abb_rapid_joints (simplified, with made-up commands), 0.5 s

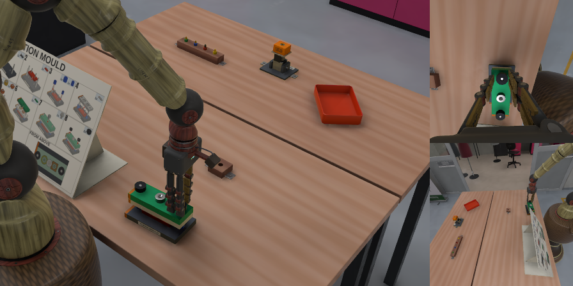R joints 19 -8 35 117 0 36 -132, 394 -122 102, -1 1 -100, -92 -39 0, 37. Torso joints 232. Base. Camera -245 -981 1100, 52 60 -61, 78 -62 5
MoveAbsJ [18.9,-8.2,35.0,117.2,0.4,36.2,-132.3], v10, fine, tool0;
g_MoveTo 36.5;
Set_torso [231.8];
Set_base [0.0,0.0,0.0];

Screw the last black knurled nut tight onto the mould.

MoveAbsJ [18.9,-8.4,35.2,117.3,0.3,35.9,-164.2], v10, fine, tool0;
g_MoveTo 24.6;
